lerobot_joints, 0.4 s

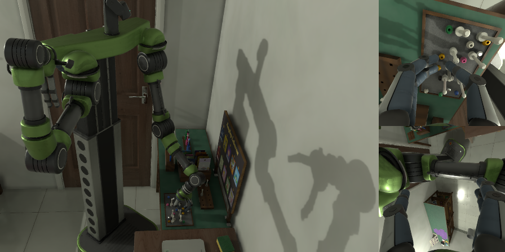R joints 58 78 110 4 108 -4, 189 -405 1668, -23 36 -90, 56 -71 -43, 126, tips 0 -75 146, 12 74 147, -12 74 147. L joints -11 11 54 31 -88 51, 440 97 777, 3 4 -100, -69 -73 -5, 13, tips 0 16 146, 12 -15 147, -12 -14 147. Torso joints 797. Base. Camera 1021 -940 2165, -42 71 -56, 83 55 9
{"right_j1.pos": 58.1, "right_j2.pos": 77.8, "right_j3.pos": 109.6, "right_j4.pos": 4.0, "right_j5.pos": 107.5, "right_j6.pos": -3.5, "right_grip.pos": 100, "right_thumb_x.pos": 0.0, "right_thumb_y.pos": -74.8, "right_thumb_z.pos": 145.6, "right_index_x.pos": 11.5, "right_index_y.pos": 73.6, "right_index_z.pos": 146.7, "right_middle_x.pos": -11.5, "right_middle_y.pos": 73.6, "right_middle_z.pos": 146.7, "left_j1.pos": -11.4, "left_j2.pos": 11.4, "left_j3.pos": 54.4, "left_j4.pos": 30.5, "left_j5.pos": -88.0, "left_j6.pos": 50.9, "left_grip.pos": 10, "left_thumb_x.pos": 0.0, "left_thumb_y.pos": 15.5, "left_thumb_z.pos": 146.0, "left_index_x.pos": 11.5, "left_index_y.pos": -14.5, "left_index_z.pos": 146.8, "left_middle_x.pos": -11.5, "left_middle_y.pos": -14.0, "left_middle_z.pos": 146.6, "t1.pos": 796.9, "forward.pos": 0.0, "left.pos": 0.0, "turn_left.pos": 0.0}

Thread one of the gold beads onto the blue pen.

{"right_j1.pos": 58.1, "right_j2.pos": 77.8, "right_j3.pos": 109.6, "right_j4.pos": 4.0, "right_j5.pos": 107.5, "right_j6.pos": -3.5, "right_grip.pos": 100, "right_thumb_x.pos": 0.0, "right_thumb_y.pos": -74.8, "right_thumb_z.pos": 145.6, "right_index_x.pos": 11.5, "right_index_y.pos": 73.6, "right_index_z.pos": 146.8, "right_middle_x.pos": -11.5, "right_middle_y.pos": 73.6, "right_middle_z.pos": 146.8, "left_j1.pos": -11.3, "left_j2.pos": 12.3, "left_j3.pos": 51.9, "left_j4.pos": 30.7, "left_j5.pos": -86.8, "left_j6.pos": 49.9, "left_grip.pos": 11, "left_thumb_x.pos": 0.0, "left_thumb_y.pos": 15.5, "left_thumb_z.pos": 146.1, "left_index_x.pos": 11.5, "left_index_y.pos": -14.1, "left_index_z.pos": 146.8, "left_middle_x.pos": -11.5, "left_middle_y.pos": -13.7, "left_middle_z.pos": 146.6, "t1.pos": 796.9, "forward.pos": 0.0, "left.pos": 0.0, "turn_left.pos": 0.0}
